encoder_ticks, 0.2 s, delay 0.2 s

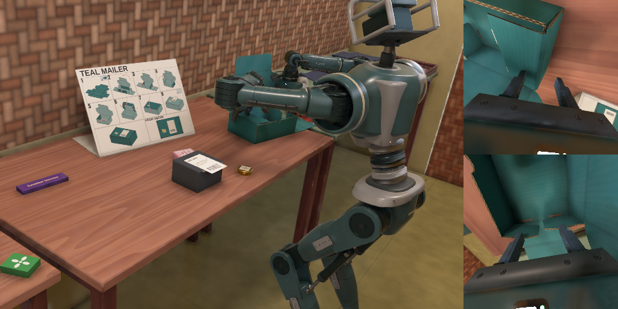R joints 83 36 -82 94 -94 93 -33, 489 -149 88, 0 3 -100, 100 -1 0, 71. L joints 90 45 -98 112 -115 56 -108, 511 102 91, 47 -31 -83, 13 95 -28, 59. Torso joints 327. Base. Camera -647 1456 723, 60 -69 -41, -72 -69 10
2990,2460,1121,3113,973,3105,1677,71,3076,2556,934,3322,745,2682,819,59,327,0,0,2048

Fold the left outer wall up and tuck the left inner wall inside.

2969,2457,1105,3100,965,3092,1672,73,3075,2389,879,3266,658,2839,928,57,325,0,0,2048
